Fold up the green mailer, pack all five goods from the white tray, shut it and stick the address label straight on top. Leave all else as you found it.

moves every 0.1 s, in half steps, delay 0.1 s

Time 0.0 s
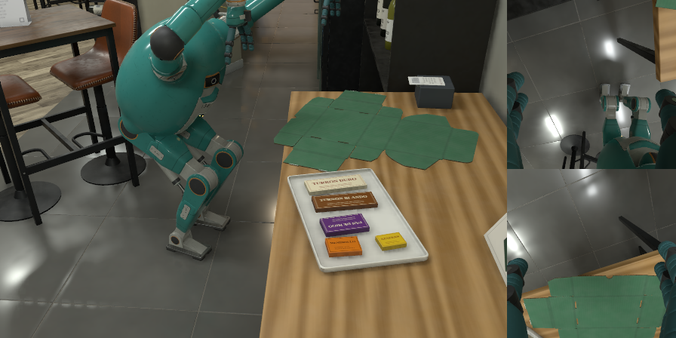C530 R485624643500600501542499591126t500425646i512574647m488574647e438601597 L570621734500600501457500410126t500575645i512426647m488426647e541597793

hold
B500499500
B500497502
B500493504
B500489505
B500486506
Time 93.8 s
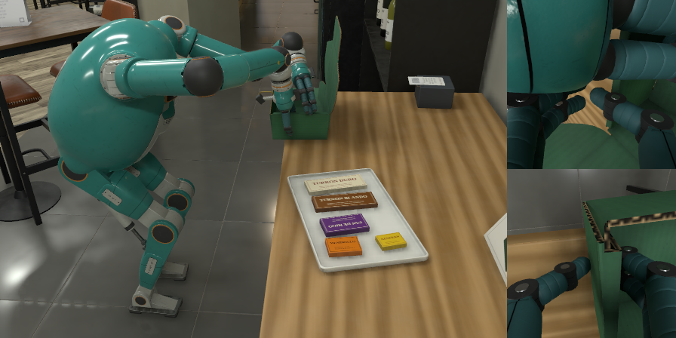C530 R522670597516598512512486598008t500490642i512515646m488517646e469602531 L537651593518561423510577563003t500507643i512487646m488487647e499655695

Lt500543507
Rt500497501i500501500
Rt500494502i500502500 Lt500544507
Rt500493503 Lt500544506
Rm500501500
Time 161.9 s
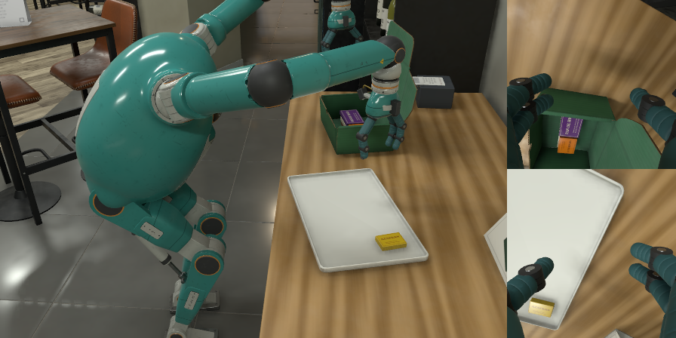C530 R570648518500600500579500561076t500453645i512547646m488546646e504591484 L570634658507600494597494522079t500548646i512453647m488453647e508587707

R474504367500414503500
R474504367500414503500
R472506368500416503500e454510472
R472506368501416501500e462508478
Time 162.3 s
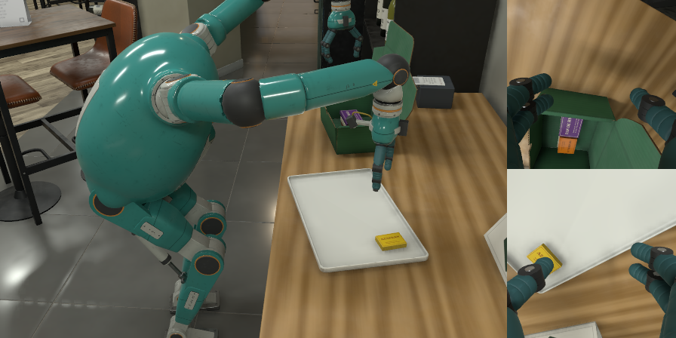C530 R564648489500600500528500596077t500452645i512547646m488547646e492596474 L570634658507600494597494522079t500548646i512453647m488453647e508587707

R475504377500420500500e471508484
R484502423500450500500
R495500474
R500500500497496500500
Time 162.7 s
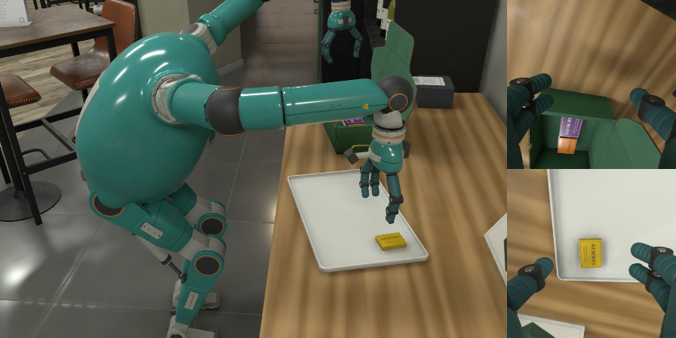C530 R560649465500600501477499597077t500452645i512547646m488547646e486598470 L570634658507600494597494522079t500548646i512453647m488453647e508587707

hold
hold
R518534505500506500500t500504500i500495500m500495500
R537568509500510500500t500509500i500490500m500490500
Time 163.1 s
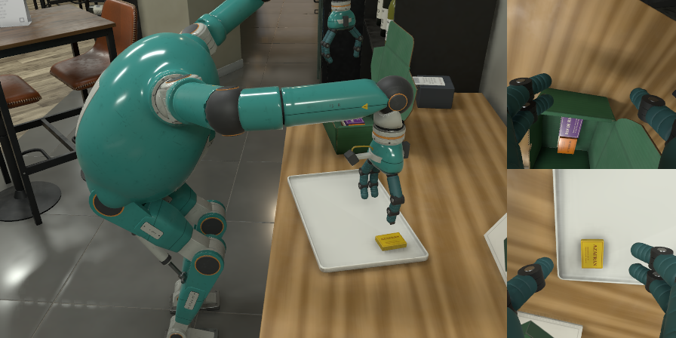C530 R560649465500600500475500597077t500452645i512547646m488547646e486598470 L570634658507600494597494522079t500548646i512453647m488453647e508587707

R542584509500510500500t500512500i500488500m500488500
R539580509500510500500t500506500i500496500m500495500
R524570505499506499500i500498500m500498500
R507558502t500504500i500497500m500497500
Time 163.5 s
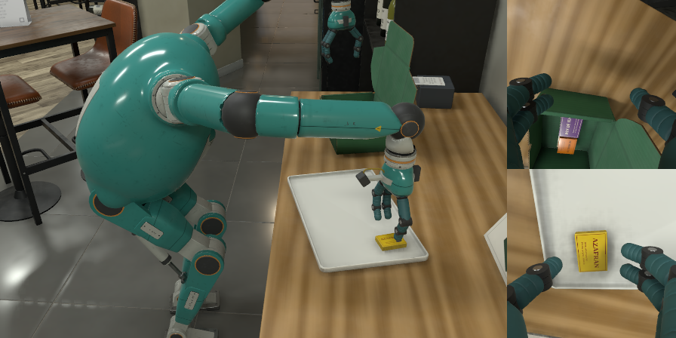C530 R568665467499600500482500598057t500462645i512537646m488537646e494601473 L570634658507600494597494522079t500548646i512453647m488453647e508587707

R500534500t500512498i500490499m500490499
Rt500503500i500498500m500498500
R500502500500500500500t500508499i500493499m500493499
Rt500502501i500497501m500497501
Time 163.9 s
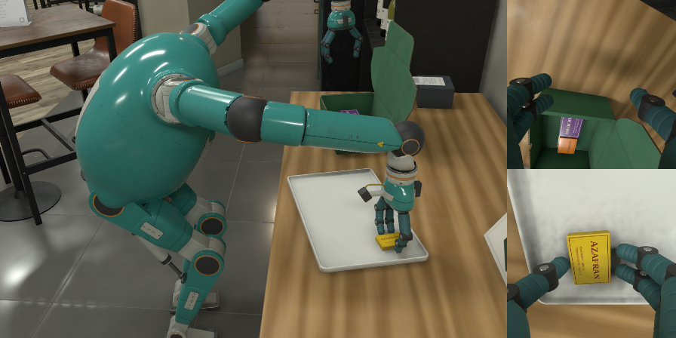C530 R569673467500600500483500599044t500470644i512532646m488531646e495604473 L570634658507600494597494522079t500548646i512453647m488453647e508587707

Rt500510501i500489501m500489501
R499502499t500500501i500499501m500500501
Rt500508498i500493499m500494499
Rt500517493i500488496m500487496
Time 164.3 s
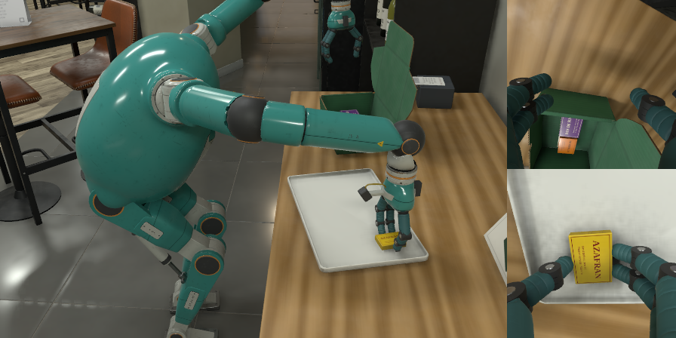C530 R569673468500600501483500599037t500473646i512527647m488528647e495604473 L570634658507600494597494522079t500548646i512453647m488453647e508587707

Rt500523491i500483495m500483495
Rt500521492m500483495
R500500497t500521492i500482495m500481495
R500492497
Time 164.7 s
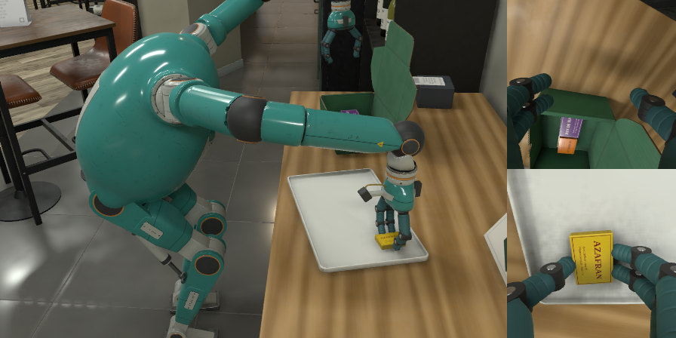C530 R569673468500600501483500599033t500476644i512527646m488527646e495604473 L570634658507600494597494522079t500548646i512453647m488453647e508587707

R499460499
R499434501e494476503
R499450501
R500482500
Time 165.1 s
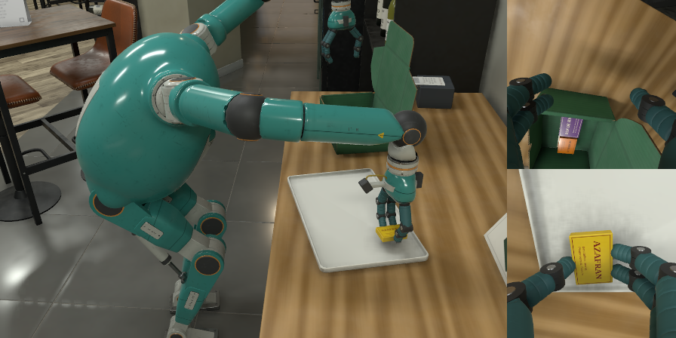C530 R568666467500600500483500599033t500476644i512526646m488527646e494601473 L570634658507600494597494522079t500548646i512453647m488453647e508587707

hold
hold
R504460541500478500500
R507424582500456500500
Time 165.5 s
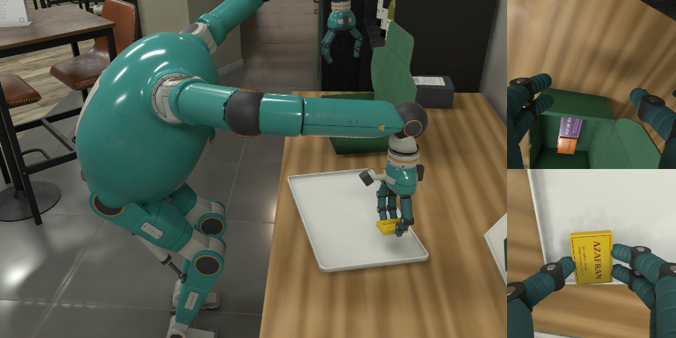C530 R569663467500600500483500599033t500476644i512526646m488527646e494600474 L570634658507600494597494522079t500548646i512453647m488453647e508587707

R511430609500442500500
R514462620501434501500
R514484629501428501500e532484527
R513492632501426501500e538484533
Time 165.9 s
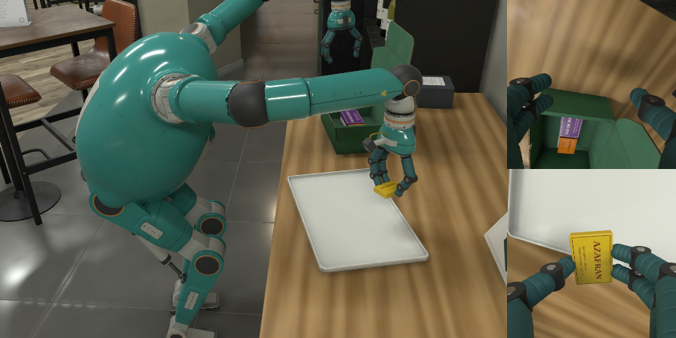C530 R570651488500600500446500584033t500476644i512526646m488527646e497597476 L570634658507600494597494522079t500548646i512453647m488453647e508587707

R513492635500426500500e546488539
R513492635500426500500e549490545
R513494635501424501500e550490552
R513494635501428501500e557494562
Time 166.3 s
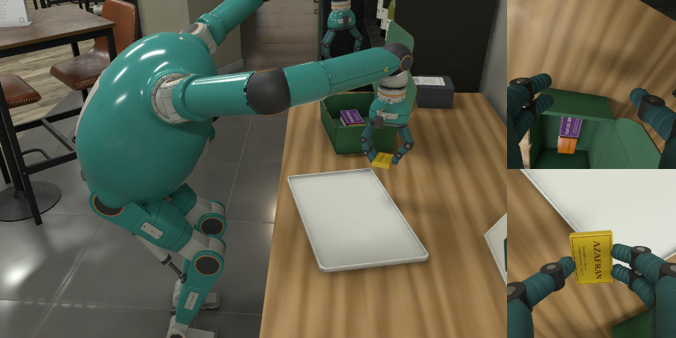C530 R573649517500600499409500542033t500476644i512526646m488527646e506594485 L570634658507600494597494522079t500548646i512453647m488453647e508587707

R511496635500438500500e553492566
R505496634500450500500e550490572
R499496634500472500500
R496498634
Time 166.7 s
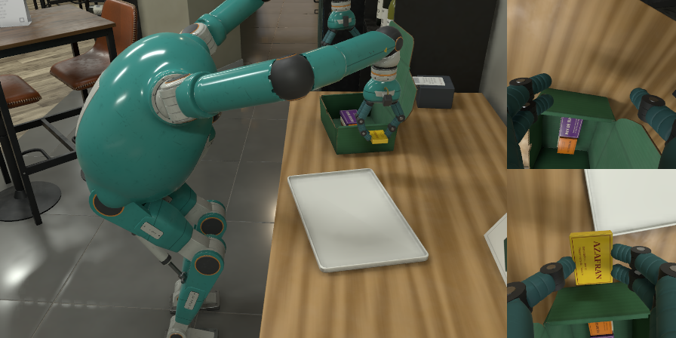C530 R575648546500600499400500497033t500476644i512526646m488527646e518592499 L570634658507600494597494522079t500548646i512453647m488453647e508587707

R494498634e538494585
R492498633e534494592
R492502633e528496598
R492514630e524506599
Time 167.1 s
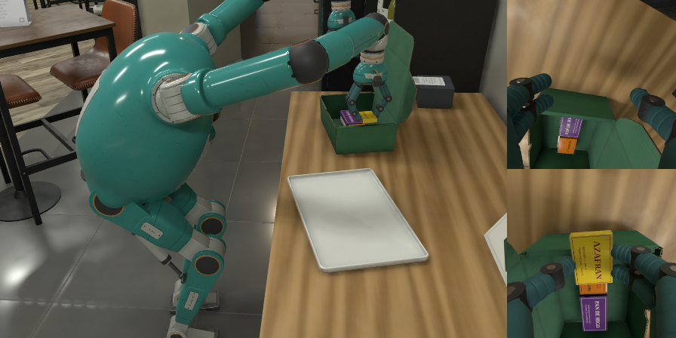C530 R573647576500600499400500493033t500476644i512526646m488527646e527591518 L570634658507600494597494522079t500548646i512453647m488453647e508587707

R494540612501500499500e521518588
R496568588e517532567
R498572547e514536534
R500562514t500516495i500486496m500486496e508528509
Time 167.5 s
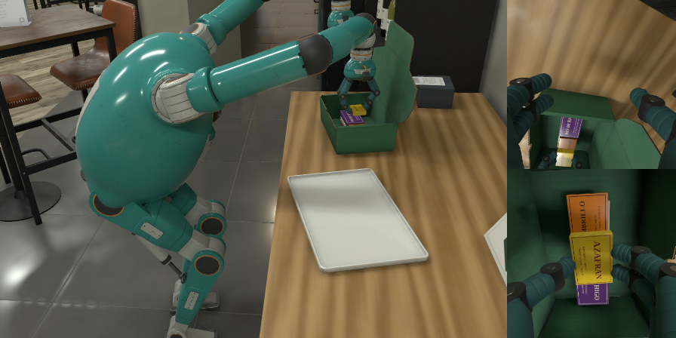C530 R572656600500600499400500493033t500476644i512526646m488527646e532594538 L570634658507600494597494522079t500548646i512453647m488453647e508587707

R500536500t500505499i500495499m500495499
Rt500499500i500501500m500501500
Rt500498500i500502500m500502500
R500500500t500498499i500504500m500503500
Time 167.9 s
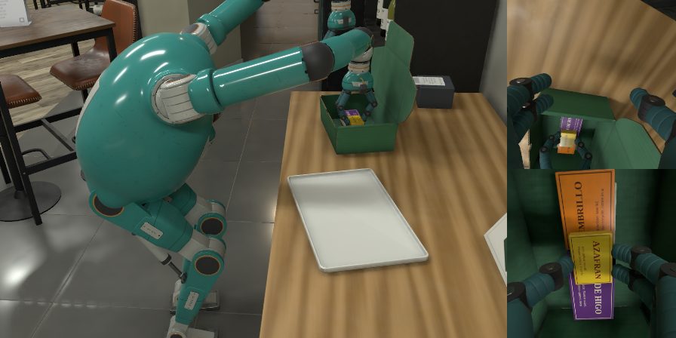C530 R572664602500600500400500493036t500474645i512527646m488527646e533598539 L570634658507600494597494522079t500548646i512453647m488453647e508587707

Rt500497500i500504500m500504500
Rt500493500i500506500m500506500
Rt500493501
Ri500503500m500503500
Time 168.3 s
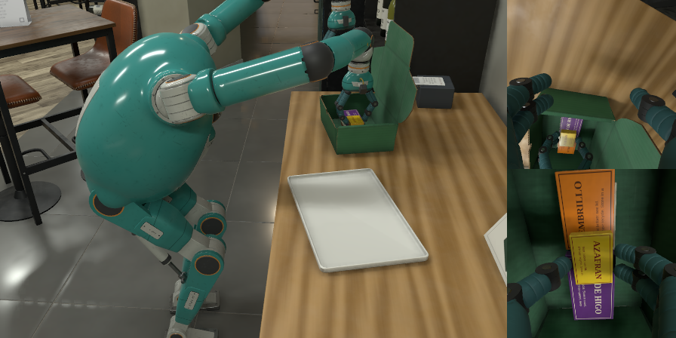C530 R572664602500600500400500493044t500470645i512532646m488532646e533598539 L570634658507600494597494522079t500548646i512453647m488453647e508587707

hold
hold
Rt500499500
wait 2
R500496500e504512496 L500496500e504508501
R500482500e509528492 L499482499e513520504
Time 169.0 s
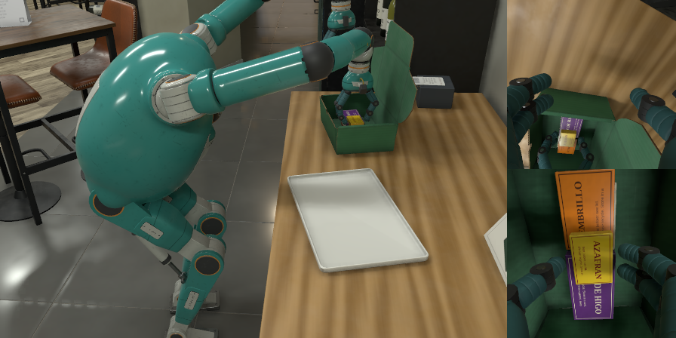C530 R572664602500600500400500493052t500465645i512534646m488534646e533598539 L570634658507600494597494522079t500548646i512453647m488453647e508587707

R500466500e507528493 L499466499e517520503
R500452500e504518499 L500452500e517512497
R497450500499500499500e500510503 L499448501e516506493
R499456499e497498506 L497456500e511498495
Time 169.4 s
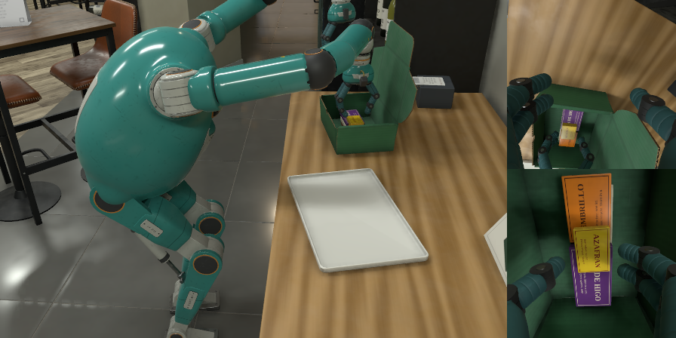C530 R572656602500600500400500493052t500464645i512534646m488534646e534603538 L570627658508600494597494522079t500548646i512453647m488453647e511590707

R499456501e496488507 L499458499e509488494
R500462500e494484508 L501462499e506484492
R500466500e493486510 L501464499e507488490
R500466500e491488511 L500466500e506490489
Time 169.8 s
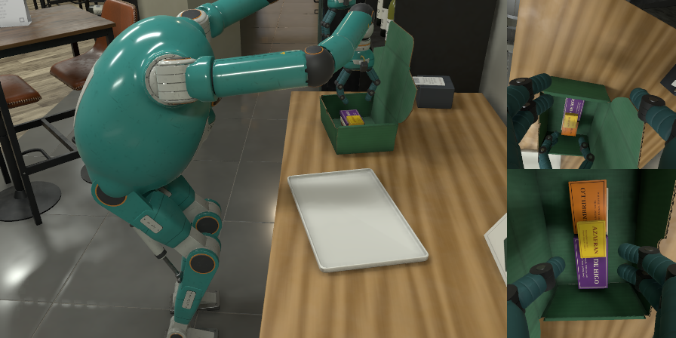C530 R572646602501600500400501493052t500464645i512534646m488534646e533601539 L570617658508600494597494522079t500548646i512453647m488453647e513588705

R499476501501500501500e490492513 L500476500e504494490
R499496501500500503500e491508511 L501496499500500503500e507508490
R500506500e497514508 Le507514493
hold
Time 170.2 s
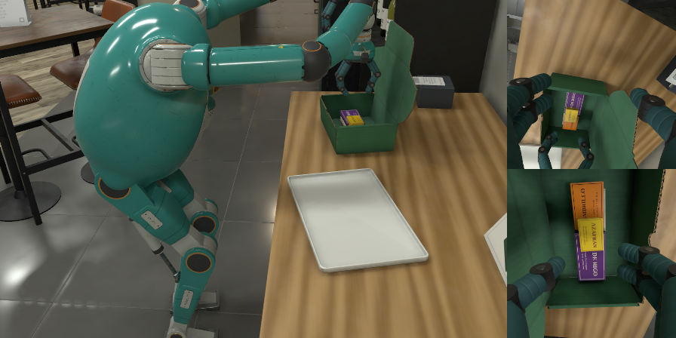C530 R572641602500600500400500493052t500464645i512534646m488534646e531599542 L570612658507600494597494522079t500548646i512453647m488453647e514587703

L500496500
hold
R499496496
R499488459e499478456
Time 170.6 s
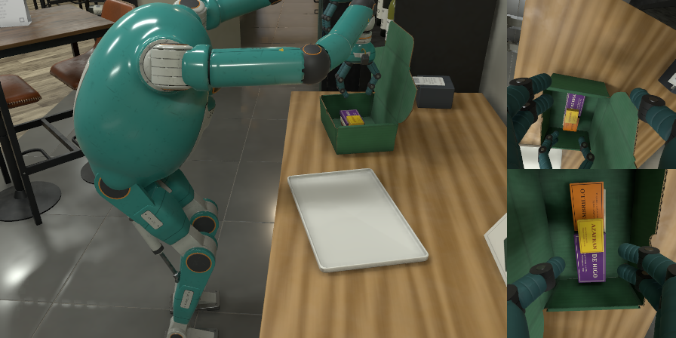C530 R572642602500600500400500493052t500464645i512534646m488534646e531601542 L570613658507600494597495522079t500548646i512453647m488453647e515589703

R500478411e494460411 L500498500
R505470381508502500500t500501500m500499500e484468380
R509468377520504500500t500502500i500498500m500498500 L501500499t500498500i500502500m500502500
R516466379531506498500t500503500 L521510496486500497500t500495500i500505500m500505500e496502507
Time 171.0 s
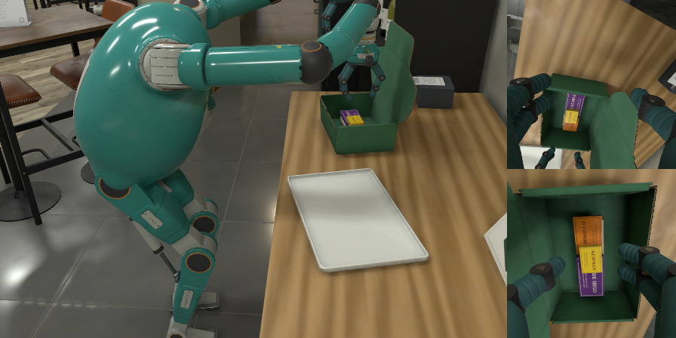C530 R572638586501600502400501493052t500465645i512534646m488534646e530596526 L570612658507600494597495522079t500548646i512453647m488453647e515588703

R523462380540508498500t500501500 L545522492470500492500t500493500i500507500m500507500e491510514
R527462382545508498500t500503500i500498500m500498500 L557530490461500491500t500499500i500501500m500501500e496524513
R530464387545508498500t500502500 L561532488459500492500t500492499i500507499m500507499
R556470426538506496500t500503500i500498500m500498500 L561530488461498491500t500495500i500506500m500506500
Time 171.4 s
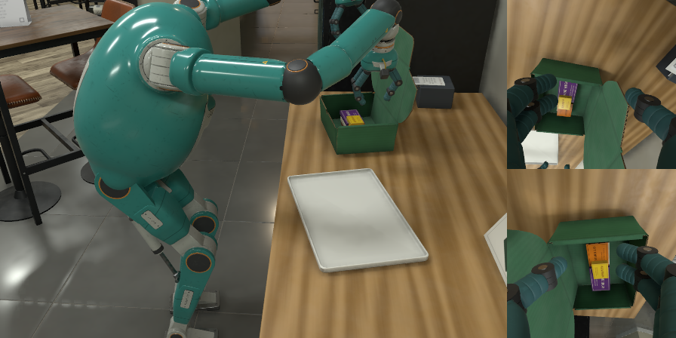C530 R577630561503596529400504499048t500467645i512532646m488532646e520597500 L578616656510597477597495523069t500543646i512458647m488458647e514591704

R589478477533506496500 L557530487462498489500t500496500i500503500m500503500
R602492513525504498500t500502500 L545536487468498490500i500501500m500501500
R593502521520504497500t500501500 L534540484478498491500t500494500i500507500m500507500
R558520525513506493500t500502500i500499500m500499500 L516540476489498491500t500497500i500502500m500502500
